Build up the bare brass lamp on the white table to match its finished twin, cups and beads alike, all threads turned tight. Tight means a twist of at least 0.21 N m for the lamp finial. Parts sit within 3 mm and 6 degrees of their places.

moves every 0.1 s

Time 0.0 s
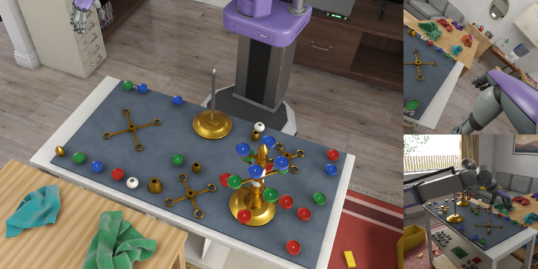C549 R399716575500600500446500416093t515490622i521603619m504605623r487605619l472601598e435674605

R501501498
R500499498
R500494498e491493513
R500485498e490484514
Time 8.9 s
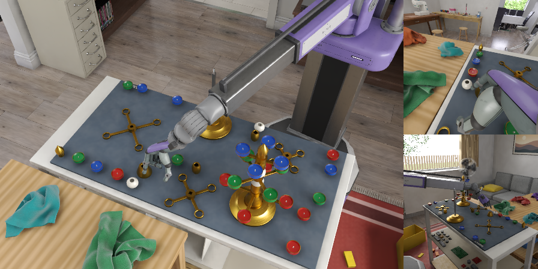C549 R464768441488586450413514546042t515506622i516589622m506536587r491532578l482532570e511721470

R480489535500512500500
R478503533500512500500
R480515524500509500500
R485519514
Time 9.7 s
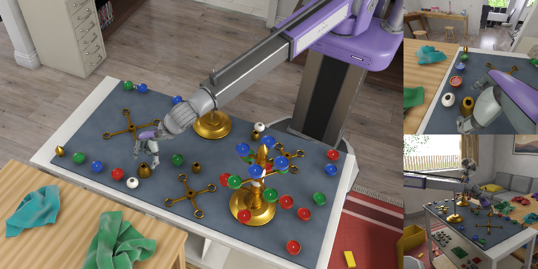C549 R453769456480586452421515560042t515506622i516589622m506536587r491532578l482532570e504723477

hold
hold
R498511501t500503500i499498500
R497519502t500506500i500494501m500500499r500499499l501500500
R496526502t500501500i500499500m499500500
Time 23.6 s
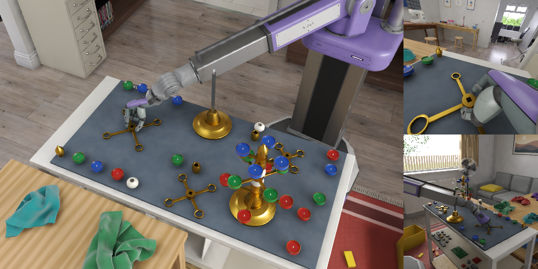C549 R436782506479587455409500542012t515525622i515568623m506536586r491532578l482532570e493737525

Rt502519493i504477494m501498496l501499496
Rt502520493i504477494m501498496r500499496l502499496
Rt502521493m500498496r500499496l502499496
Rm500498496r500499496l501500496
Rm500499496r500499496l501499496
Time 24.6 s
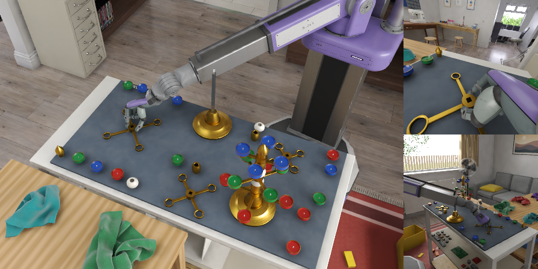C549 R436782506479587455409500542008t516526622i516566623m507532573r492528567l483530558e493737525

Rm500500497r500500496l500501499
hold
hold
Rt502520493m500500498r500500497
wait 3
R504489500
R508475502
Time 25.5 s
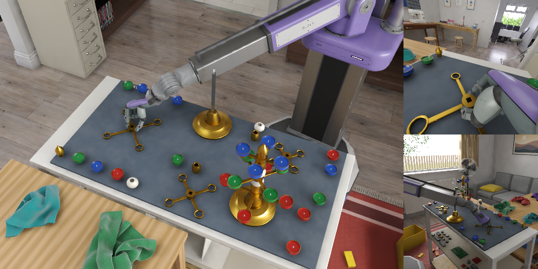C549 R436782506479587455409500542008t516526622i516566623m507532570r492528564l483531557e493736525

R514456506500502500500
R519444510500505500500
R524437513500507500500
R528433515500509500500t504520493l501500500
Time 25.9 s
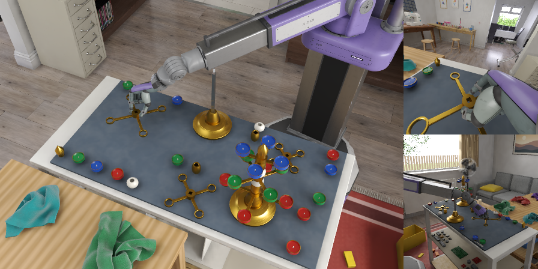C549 R442762510477587456411500547008t515526622i517566623m507532570r492528564l483531557e500719527

R530434516500510500500
R532434517500511500500
R533435517500512500500
R535437516501513500500
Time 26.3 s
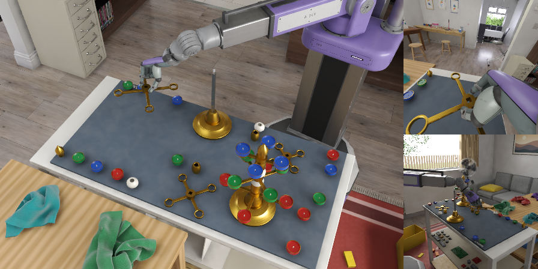C549 R454737517471586459419500558008t516525622i517566623m507532570r492528564l483531556e513698530

R539438513501515500500
R544441509500516500500
R551446502500518500500
R557453494500520500500
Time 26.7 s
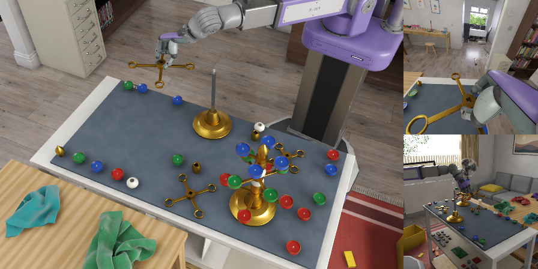C549 R469715521463586466432500573008t516525622i517566623m507532570r492528564l483531556e529679527

R562465484500521499500
R565477477500522499500
R567491474500520499500
R566500475501517500500
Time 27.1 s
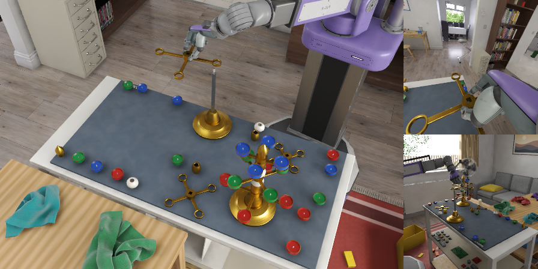C549 R493704515455586477454500589008t516525622i517566623m507532570r492528564l483531556e548671515

R558509482501512500500
R544514489501507499500
R527514495500503499500
R514510497
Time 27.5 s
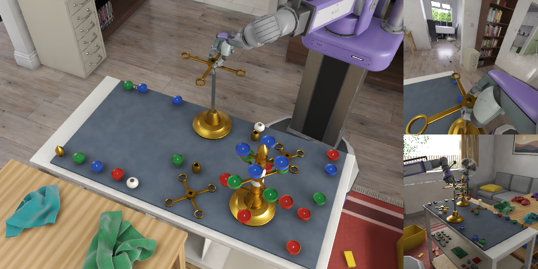C549 R511708511453586482464499593008t516525622i517565623m507532570r492528564l483531556e562674509

R505505499
hold
hold
hold
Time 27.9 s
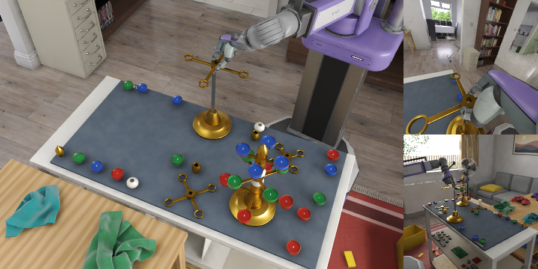C549 R513709511453586482464500593008t516525622i517565623m507532570r492528564l483531556e564675509

hold
hold
hold
hold
hold
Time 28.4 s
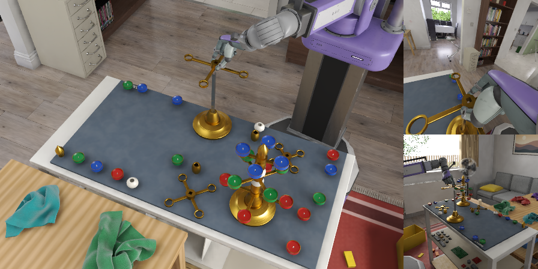C549 R513709511453586482464500593008t516525622i517565623m507532570r492528564l483531556e564675509

R497503500500500498500
R495506501500500496500
R496510501501500496500
R498513500t504521493i502479494
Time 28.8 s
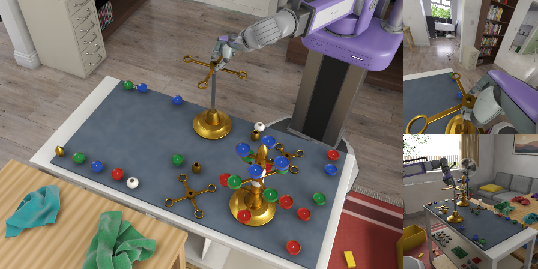C549 R512711511456588483464501593008t516525622i517565623m507532570r492528564l483531556e561675509

R499516499
R499517499
R499519500
R499522500
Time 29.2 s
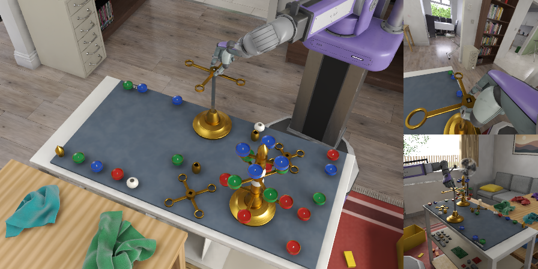C549 R512717512456588483464500593008t518525622i515565623m507532570r492528564l483531556e561680509

R500532499t501520493
R500542499
R500554499
R499558499
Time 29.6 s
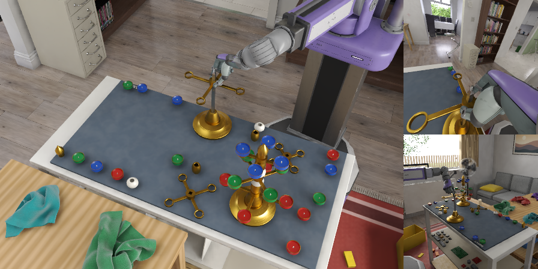C549 R512731512456588483464500593008t517525622i516565623m507532570r492528564l483531556e562692509

R500561499
R500560499
R500554500
R500544500
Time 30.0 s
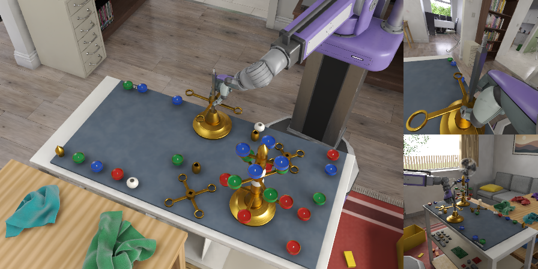C549 R512753511456588483464500593008t517526622i515566623m507532570r492528564l483531556e562709509

R500532500
R500522499t500520494
R500513499
hold
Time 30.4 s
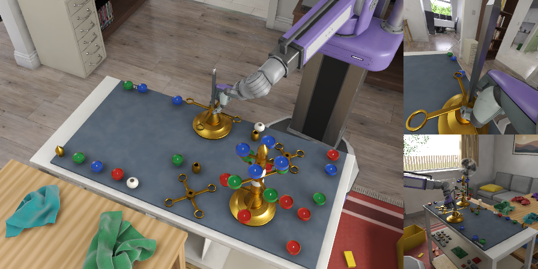C549 R512762511456588483464500593008t517525622i515566623m507532570r492528564l483531556e562717509

hold
hold
hold
R499501500500499500500
R499501500500498500500
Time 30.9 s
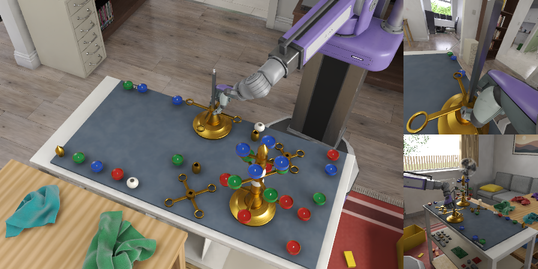C549 R512762512456588483464500593009t516525622i515565623m507532570r492528564l483531556e561717509

R499501500500497500500
R500501499500497500500
hold
hold
